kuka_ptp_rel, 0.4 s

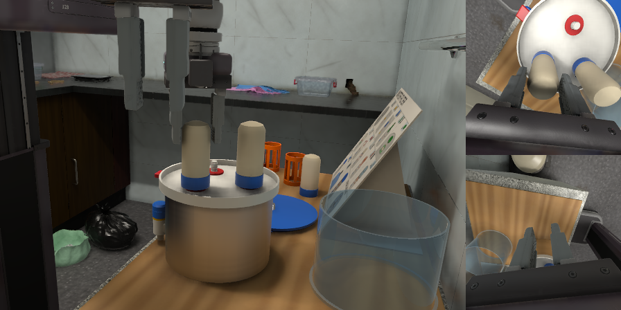R joints 26 37 23 80 0 39 -135, 470 -388 328, 0 -1 -100, -94 -33 0, 26. L joints -43 52 27 66 0 35 -17, 406 -137 236, 0 0 -100, 87 49 0, 51. Torso joints 932. Base. Camera 636 -704 375, -28 92 -27, 95 30 4

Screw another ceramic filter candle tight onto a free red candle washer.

L: PTP_REL {A1 -0.06, A2 0.27, A3 -0.23, A4 -0.32, A5 0.07, A6 0.59, A7 45.36}
